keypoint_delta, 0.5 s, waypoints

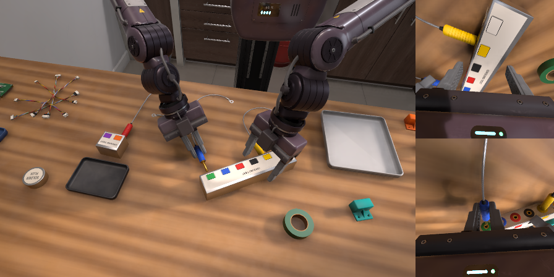R -23 539 368, 38 86 -33, 90 -26 36, 15. L 127 513 314, -25 96 -14, 60 4 -80, 75. Camera 562, 0 80 60, 100 0 0

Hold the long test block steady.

R500500494513497506487505496 L481508490422471473459476495
